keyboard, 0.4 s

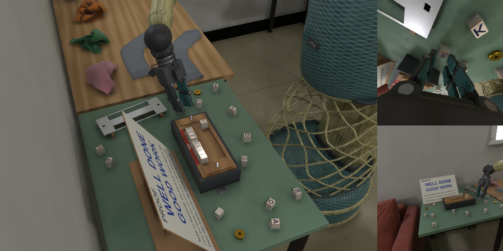R -37 780 894, 30 90 -31, 71 1 70, 26. Camera 822, -2 70 71, 100 2 0

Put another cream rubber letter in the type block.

> f1 x26
